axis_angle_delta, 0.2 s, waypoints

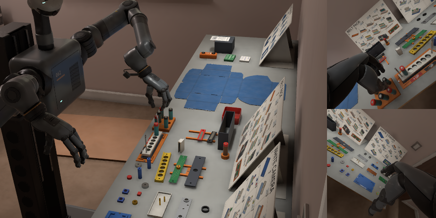R 381 -472 1109, 0 0 -100, 100 0 0, 96, tips 17 -13 122, 29 106 123, 6 107 125, -18 107 121. L 452 138 967, 2 -4 -100, -100 5 -2, 27, tips 17 -25 123, 25 -69 124, 6 -69 125, -13 -40 66. Base. Camera 983 -1344 1789, -29 83 -47, 95 31 -3

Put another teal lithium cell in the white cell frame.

right position: 0.0 0.0 0.0
left position: -0.8 3.3 0.0; rotation: 0.04 0.03 1.00 17.3; gripper: 2.8; thumb: 0.0 0.1 0.0; index: 0.0 0.0 0.0; middle: 0.0 0.0 0.0; ring: 0.0 0.0 -0.1
base: 0.0 0.0 0.0
